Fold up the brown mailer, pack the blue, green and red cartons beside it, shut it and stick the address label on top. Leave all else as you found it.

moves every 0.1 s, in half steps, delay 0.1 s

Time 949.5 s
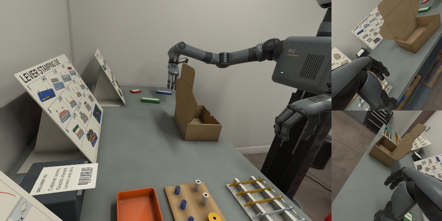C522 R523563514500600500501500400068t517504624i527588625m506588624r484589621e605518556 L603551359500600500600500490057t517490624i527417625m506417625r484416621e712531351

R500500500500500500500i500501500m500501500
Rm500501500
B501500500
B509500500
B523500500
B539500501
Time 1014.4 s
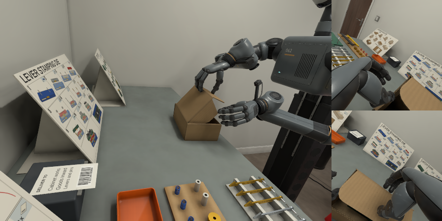C522 R554542430487599498402487485043t516517623i526577624m506577624r485577621e595517524 L565554399414541531537509592028t517476624i526431625m506431624r485424621e696556375

R499512502499500513500 L493488461473542470500r500504500
R499512502498500516500 L487490461477534470500r500504500
R500516500497500518500 L487494461487522473500r500503500
R497522501497500518500 L481500461503498480500
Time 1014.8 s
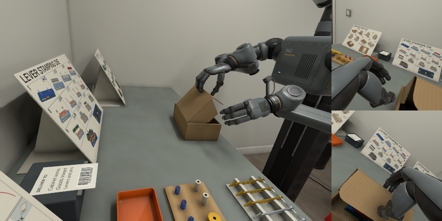C522 R553544430477597497404477485044t516517623i526577624m506577624r485577621e596519525 L564553390435563543563513577029t517476624i526431624m506431624r485429621e692539353

R496530500497500514500e505508508 L476508463518474487500
R497534501498500512500 L480510475517472494500
R499532502498500510500t501501500 L488506487510482497500
R499522502
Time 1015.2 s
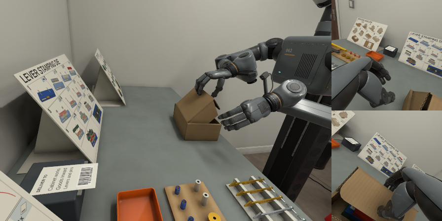C522 R553549430467594495407467485044t516516623i526577624m506577624r485577621e597521527 L560554383435565540553501585029t517476624i526431624m506431624r485430621e687542355

hold
R497506501
L497502501
R497506501499502502500t500500501i500498500m500497500r500497500 L498500499
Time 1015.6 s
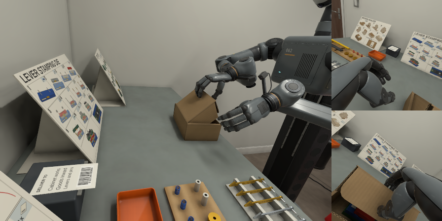C522 R553551430466594494407466485044t517517623i526577624m506577624r485577621e597522527 L560554383434564539552500586029t517476624i526431624m506431624r485430621e687542355

R497506501500502506500i500496500m500500501r500495500 L503494497490504505500
R498506499500500511500i500496500r500495500 L510488495477510510500e518484486
R498508499498500516500i500496500m500501500r500496500 L517482496463516514500
R499512502497500520500t500502499i500499500m500499499r500497500 L522478493454520519500
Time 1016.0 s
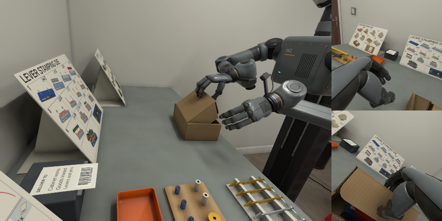C522 R553551430459591494410459486043t516515624i526573624m506577625r485572621e598523527 L562552382433566534557517580029t517476624i526431624m506431624r485430621e690539353

R499512502496500522500t501509499i500498500m500497499r500497500 L522476493452522520500
R499514502497500525500 L522476493450524519500
R504524501497502529500e506510500 L522476493449524521500
R512536502495502536500t500505499i500497499m500499500e510518497 L523476491451522522500
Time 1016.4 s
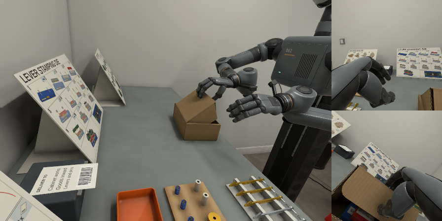C522 R554553430443582492419443487037t517520624i526573625m506574624r485571621e599525528 L567547380428566521564552557029t517476624i526431624m506431624r485430621e699535351

R516546504492500542500t500503499m500499500r500497499e513526494 L523476491451522522500
R516552504494500545500e515530489 L521476491452522520500
R509548504494500538500i500498500e513526482 L521478491454522521500
R507540503495500530500t500505500i500497500m500498500r500498500 L518482492457520518500
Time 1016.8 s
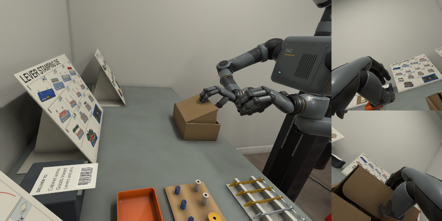C522 R557561430422561488440421491036t517520623i526572624m506573624r485571621e602530526 L571541379420560511560577522029t517476624i526431624m506431624r485430621e709537355

R504524501497500518500 L514492492470512510500
Ri500496500 L507496494485506505500
hold
Rr500497499 L500500500
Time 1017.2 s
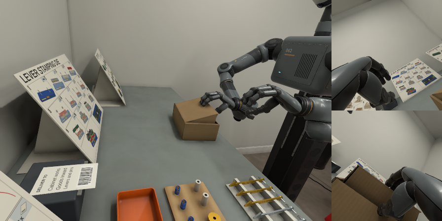C522 R557564430417554487446416492036t517520624i526572625m506573624r485571621e603532524 L573540378418557507557582506029t517476624i526431624m506431624r485430621e712544363

Ri500496499
hold
Rt500506499r500498500
hold
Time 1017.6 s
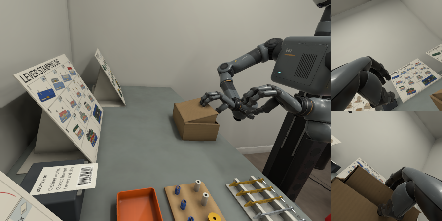C522 R557564430417554487446416492035t517520623i526572624m506573624r485571621e603532524 L573540378418557508557582507029t517476624i526431624m506431624r485430621e712544364

hold
L497500501
Rr500497499
hold
L500500500
hold
R498500499500500494500t500503500i500498500r500499500 Lt500505500i501494500m500494500r500495500
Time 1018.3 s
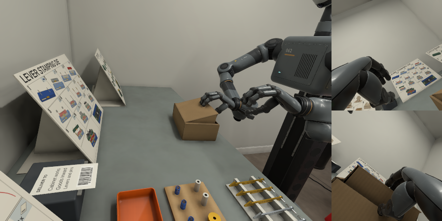C522 R557564430417554487446416492035t517520623i526572624m506573624r485571621e603532524 L573540378418557508557582507029t517476624i526431624m506431624r485430621e712544363

R500498500503500482500t501500500i500500501m500499500r500500501 Lt500507500i501493500m500493500r499493500
R502494501504502467500t500499500i500501500m500501500r500501500 Lm500494500
R499490502505502453500t500499500i500502500m500502500r500502500e494488517
R497488501508502445500t500499500m500503500r500502499e491484514
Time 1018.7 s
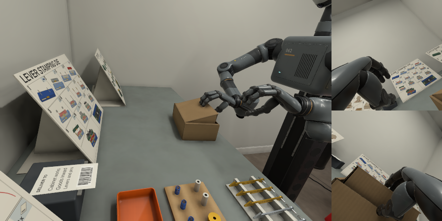C522 R558564431428569489432427490040t517517624i526573625m506574625r485572621e602531527 L573540378418557508557582507042t516482624i526424624m506424624r485424621e712544363

R496488500509502443500i500502500m500503500r500503500e492484505
R498490499507502447500t500494500i501509500m500509500r499510500e494488500
R502494501506502451500t500488500i502516500m500515500r499514500e493488497
R504498501506500455500i502517499r499513500
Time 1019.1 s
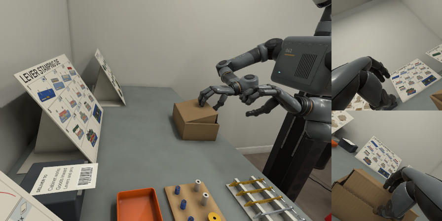C522 R558562431460592495409460488050t517514624i527580625m506581625r485579621e600528527 L573540378418557508557582507043t516483624i526424624m506424624r485423621e712544363

R504500500505500459500i501512499m500506500
R506510500504500467500i500501500
R506526500502500477500i500496501m500498500
R506532500501500485500m500496500
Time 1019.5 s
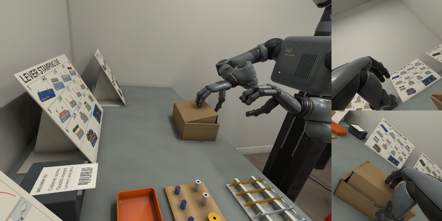C522 R560563431486599498402486487071t517505624i528593624m506593625r484589621e600528526 L573540378418557508557582507043t516483624i526424624m506424624r485423621e712544363

R504530500501500492500i500497500m500495500
R502518501m500495500
R502502501m500495500
R501474509500496500500
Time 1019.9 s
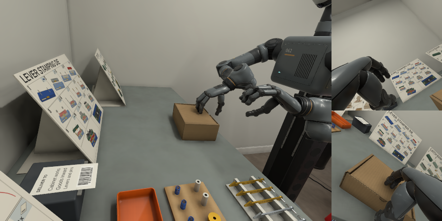C522 R561568431491600499401491487068t517505624i527588625m506590624r484589621e601529526 L573540378418557508557582507043t516483624i526424624m506424624r485423621e712544363

R500442523500490500500e490474531
R499436553501478498500m500501500e495464569
R502454591503460497500m500502500e516460620
R502476618504446495500e541452651
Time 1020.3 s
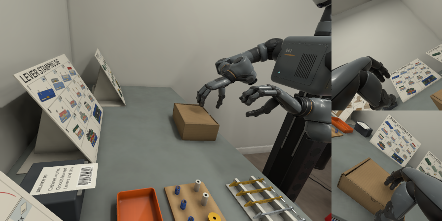C522 R561558439492600498404492475067t517505624i527588625m506587624r484589621e601522541 L573540377418557508557582507043t516483624i526424624m506424624r485423621e712544363

R502482629504442495500e560438656
R504484630504442495500e573420644
R503484625504442495500e578400620
R502484623505442493500
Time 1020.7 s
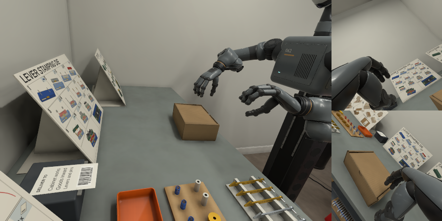C522 R562554466496600499422496437067t517505624i527588625m506589624r484589621e616506571 L573540378418557508557582507043t516483624i526424624m506424624r485423621e712544363

R501484620505444493500
R500486594501458496500
R498490555499476497500
R499496525501490498500
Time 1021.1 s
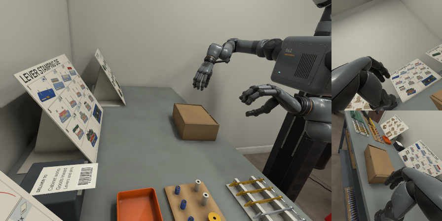C522 R563551488499600500449499414067t517505624i527588625m506589624r484589621e628489581 L573539378418557508557582507043t516483624i526424624m506424624r485423621e712544363

hold
hold
R499500502500500500500
hold
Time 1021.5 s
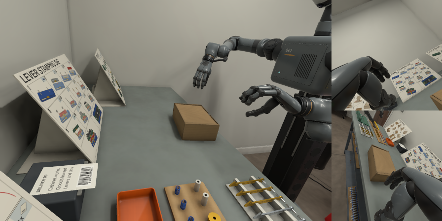C522 R563551490500600500451500413067t517505624i527588625m506589624r484589621e628488581 L573540378418557508557582507043t516483624i526424624m506424624r485423621e712544363

R500500500
hold
hold
R502500501
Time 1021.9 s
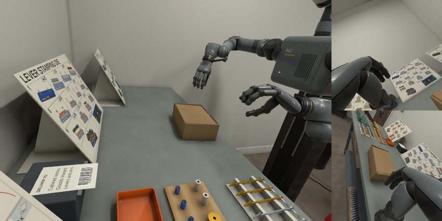C522 R562551490500600500451500413067t517505624i527588625m506589624r484589621e628488581 L573540378418557508557582507043t516483624i526424624m506424624r485423621e712544363

hold
hold
hold
Re500510500
Re501528503
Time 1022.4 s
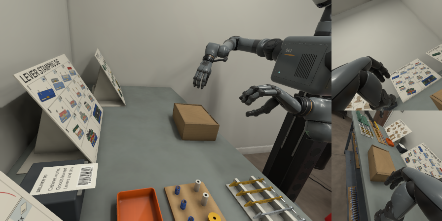C522 R563551490500600500451500413067t517505624i527588625m506589624r484589621e628489581 L573540378418557508557582507043t516483624i526424624m506424624r485423621e712544363

Re506548502
Re506560500
Re506568496
R500502500e507576492
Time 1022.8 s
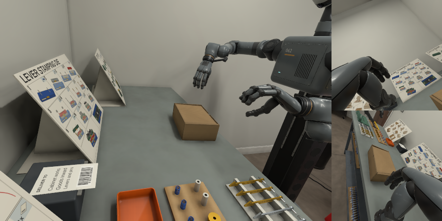C522 R563551490499600500451500413067t517505624i527588625m506589624r484589621e630501581 L573540378418557508557582507043t516483624i526424624m506424624r485423621e712544364

Re509578488
Re509582482
Re508588473
Re509590465
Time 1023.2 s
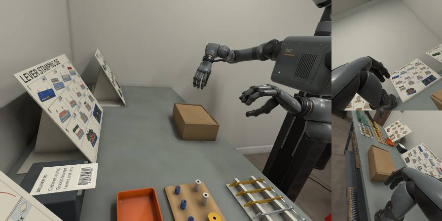C522 R563551490499600500451499413067t517505624i527588625m506589624r484589621e632519578 L573540378418557508557582507043t516483624i526424624m506424624r485423621e712544363

R499500502501500498500e508588456
Re509584448
R502502501e507574447
Re505544465
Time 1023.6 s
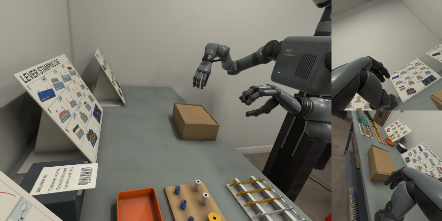C522 R563551490500600499451499413067t517505624i527588625m506589624r484589621e634536567 L573540378418557508557582507043t516483624i526424624m506424624r485423621e712544363

hold
hold
hold
B502500500
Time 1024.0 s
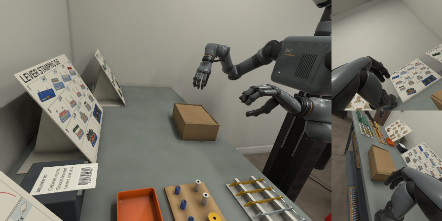C522 R563551490500600500451500413067t517505624i527588625m506589624r484589621e634538566 L573540378418557508557582507043t516483624i526424624m506424624r485423621e712544363

B511500500
B526500501
B540500502
R488506498 B551500503
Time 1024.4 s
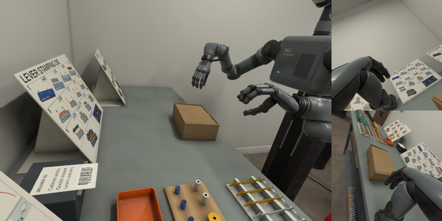C522 R557550489499600500451499413067t517505624i527588625m506589624r484589621e625538564 L567539377418556508557582507043t516483624i526424624m506424624r485423621e702544361

B557500502
B559500502
B556500502
B549500502
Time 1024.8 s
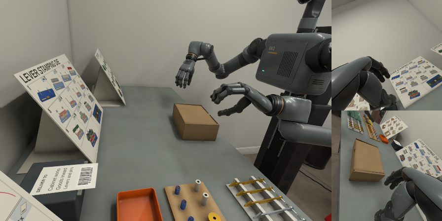C522 R532551484500600500451500413067t517505624i527588625m506589624r484589621e600538559 L542540372418557508557582507043t516483624i526424624m506424624r485423621e678544357

B537500501
B523500501
hold
hold
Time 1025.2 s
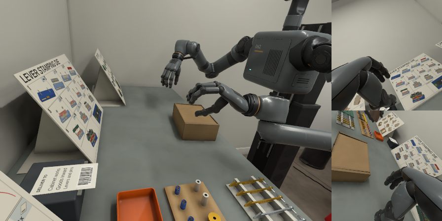C522 R517552480501600500452500412067t517505624i527588625m506589624r484589621e589538557 L528540368418557507558581507043t516483624i526424624m506424624r485423621e668544355

hold
hold
hold
hold
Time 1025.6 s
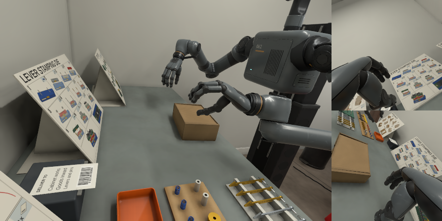C522 R519551480500600500452500412067t517505624i527588625m506589624r484589621e589538557 L530540368418557507557582507043t516483624i526424624m506424624r485423621e668544355

hold
hold
hold
hold
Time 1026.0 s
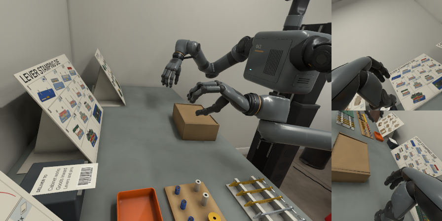C522 R519551481500600500452500412067t517505624i527588625m506589624r484589621e589538557 L530540369418557507557582507043t516483624i526424624m506424624r485423621e668544355

L473502486501498496500
L446504467503496493500
L419508448502496488500
L400512436504494484500e399426423
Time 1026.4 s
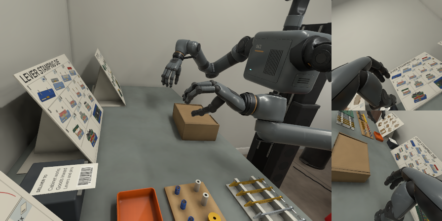C522 R519551481500600500452500412067t517505624i527588625m506589624r484589621e589538557 L522541364420560507560579509043t516483624i526424624m506424624r485423621e658536344

L392510431503492482500
L393508427503490482500
L393508427502492484500
L392510429502492484500
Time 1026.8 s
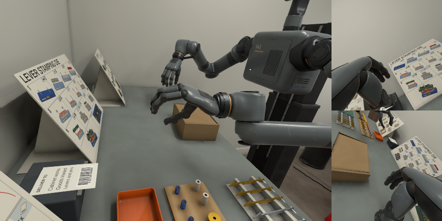C522 R518551481500600500452500412067t517505624i527588625m506589624r484589621e589538557 L499543348428569504569571515043t516483624i526424624m506424624r485423621e634524335

L398514431503492482500
L410524433502492484500
L444552440502494488500
L482580452502496490500
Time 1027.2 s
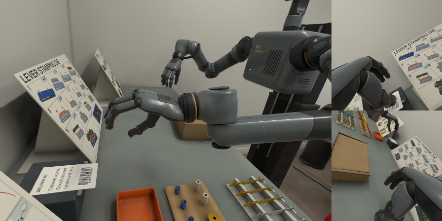C522 R518551481500600500452500412067t517505624i527588625m506589624r484589621e589538557 L479548333436577502576562520043t516483624i526424624m506423624r485423621e615519338

L500590468500498496500
L499582480499500502500
L497564490
L497532497499498502500
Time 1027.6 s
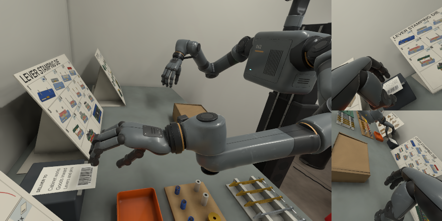C522 R519551481500600500452500412067t517505624i527588625m506589624r484589621e589538557 L479565326438578502577561520043t516483624i526424624m506423624r485423621e611534348

L498510499
hold
hold
L499500502
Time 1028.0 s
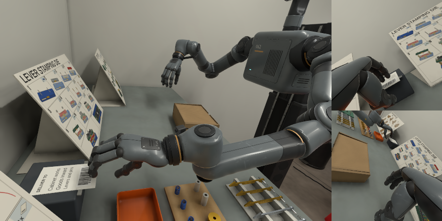C522 R519551481500600500452500412067t517505624i527588625m506589624r484589621e589538557 L478568326437578501576561521043t516483624i526424624m506423624r485423621e611536350

hold
L489502496
L479504488
L468504483
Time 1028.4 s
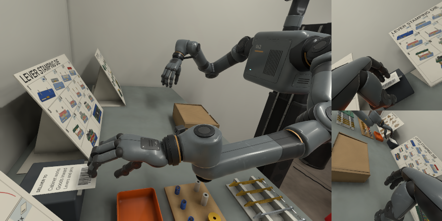C522 R519551481500600500452500412067t517505624i527588625m506589624r484589621e589538557 L477568325437578501576561521043t516483624i526424624m506423624r485423621e608536352

L463504486
L466502489
L477500493
L488498498
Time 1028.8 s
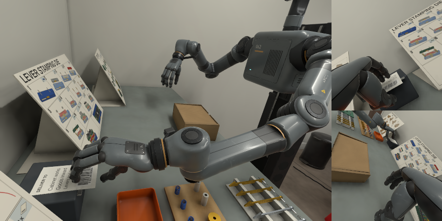C522 R518551481500600500452500412067t517505624i527588625m506589624r484589621e589538557 L469569322437578501576562521043t516483624i526424624m506423624r485423621e597533358

hold
hold
Lt500496500i500502500m500503500r500503500
Lt500493500i500504500m500505500r500505500
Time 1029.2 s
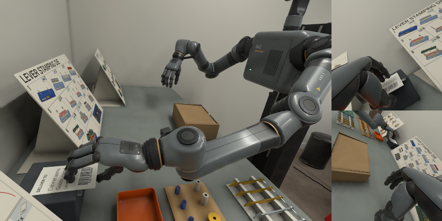C522 R518551481500600500452500412067t517505624i527588625m506589624r484589621e589538557 L469568322437578501576562521042t517482624i526424624m506424624r485424621e596533359

hold
Lt500495500i500504500m500505500r500505500
Lt500496500i500504500m500505500r500505500
Lt500496500i500504500m500505500r500505500
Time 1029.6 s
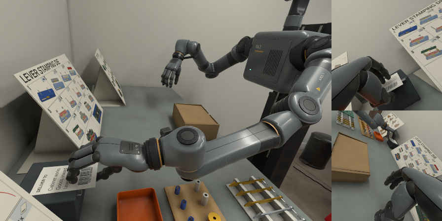C522 R518551481500600500452500412067t517505624i527588625m506589624r484589621e589538557 L469568322437578501576562521029t517475624i526429624m506431624r485430621e596533359

Lt500495500i500504500m500505500r500505500
Lt500496500i500504500m500505500r500505500
Lt500495500i500504500m500505500r500505500
Lt500495500i500504500m500505500r500505500
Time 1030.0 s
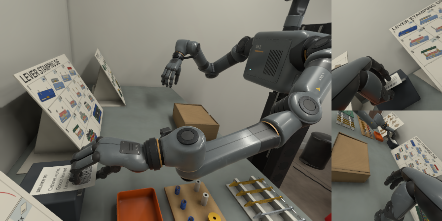C522 R518551481500600500452500412067t517505624i527588625m506589624r484589621e589538557 L469568322437578501576562521018t517470624i525434624m506437625r486436621e596533359

Lt500495500i500504500m500505500r500505500
Lt500495500i500504500m500505500r500505500
Lt500495500i500504500m500505500r500505500
Lt500495500i500504500m500503500r500505500
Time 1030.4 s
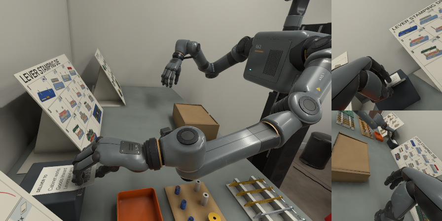C522 R518551481500600500452500412067t517505624i527588625m506589624r484589621e589538557 L469568322437577501576562521007t517464624i525439624m506442625r486442621e596533358

Li500504500m500500499r500505500
Lt500500499i500504500m500500499r500500499
Li500504500r500500499
Li500505500
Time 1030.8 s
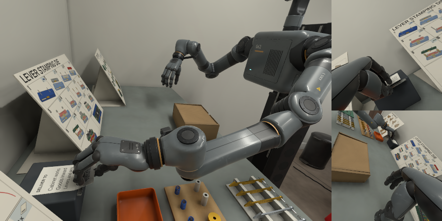C522 R518551481500600500452500412067t517505624i527588625m506589624r484589621e589538557 L469568322437577501576562520004t517463624i524444625m506442625r487443621e596533359

Li500502500
Lt501495499m500501500
Lt501490497i500502498m500502499
Lt501490497i500503498
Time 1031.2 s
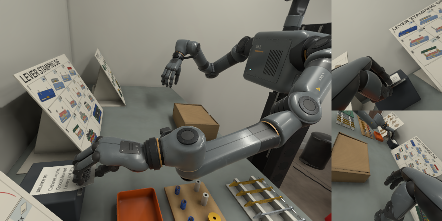C522 R519551481500600500452500412067t517505624i527588625m506589624r484589621e589538557 L469568322437577501576562521002t517461623i524444625m506442625r487443621e596533359

Li500505498m500503499r500502499
Lt501495499
Lm500504499
hold
